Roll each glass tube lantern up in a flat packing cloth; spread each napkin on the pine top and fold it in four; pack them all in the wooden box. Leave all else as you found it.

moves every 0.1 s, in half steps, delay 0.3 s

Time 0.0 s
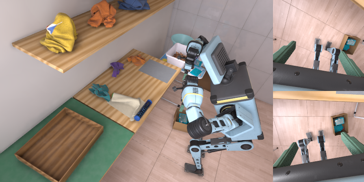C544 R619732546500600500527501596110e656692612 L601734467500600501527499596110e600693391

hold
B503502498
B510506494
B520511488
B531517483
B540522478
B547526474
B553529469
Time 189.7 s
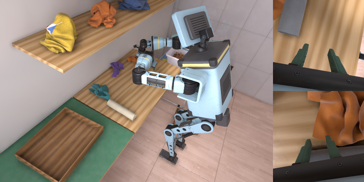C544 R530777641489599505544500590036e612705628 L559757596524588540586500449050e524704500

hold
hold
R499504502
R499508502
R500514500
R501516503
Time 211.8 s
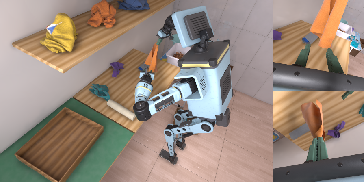C544 R561691589474595516426490433002e626660635 L547735559515528595599500485041e530714430

hold
hold
hold
hold
hold
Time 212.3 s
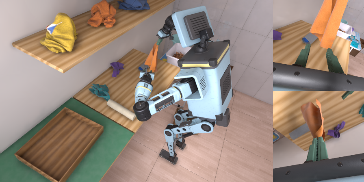C544 R561691589474595516426490433002e626660635 L547735559515528595599500485041e530714430

R500500500500502500500
R502500501500506500500 L502502501500498500500
R502500501499510502500 L505504503503496499500
R502500501499512502500 L507504504503496499500
R501500503499514502500e504488498 L506506506502494501500
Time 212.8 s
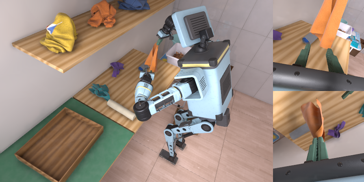C544 R561691589474595516425490434002e626660635 L547735559515528595599500485041e530714430

R502500501499518502500 L506506506502494501500
R503500502496522502500 L509508505504492500500
R503500502496524502500 L508508507504490500497
R502498504498526503500e504482493 L509510508504490500500
R503498502498526503500e510472492 L509508508504490500500
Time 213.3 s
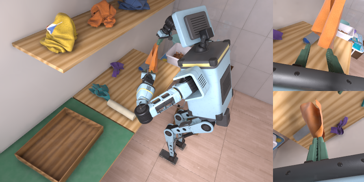C544 R561692590475595518417488445002e626658635 L549737560510526596599501489041e533721431

R503500502496524502500 L510508506504490500500
R502500504496524502500 L510508506504490500500
R502500504496526502500 L509510508504492500500
R503500502498526503500 L509510508504492500500
R503500502498524503500 L508508507504490500500
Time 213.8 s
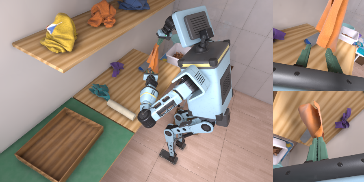C544 R562691591477595521406484469002e627654634 L551740562500521598600501500038e541736432

R503500502496524502500 L510508506504490500500
R503500502496526502500 L510508506504490500500
R502500504499526502500 L510510506503490499500
R502500504499522502500e501488494 L508508507503492499500
R503500502496520502500 L508508507503492499497
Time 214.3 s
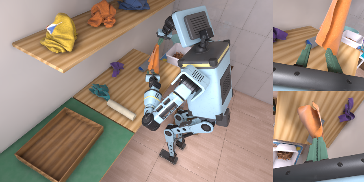C544 R563691591479595524402481490002e627653633 L554742564493518598600501507038e548744434

R503500502496516502500 L507506504503494499497
R502500501499514502500 L505504503503494499500
R500500500500510500500 L503504502
R500500500500506500500 L502504501502498501500
hold
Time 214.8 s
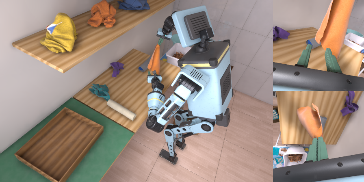C544 R564691592482595525403479509002e627651632 L556743565486515598599500514035e556752436

hold
hold
hold
hold
hold
hold
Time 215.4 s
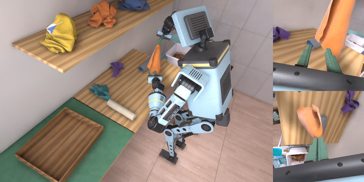C544 R564691592483595526403479513002e627651632 L556744566484514598599500516035e559754437

hold
hold
hold
hold
hold
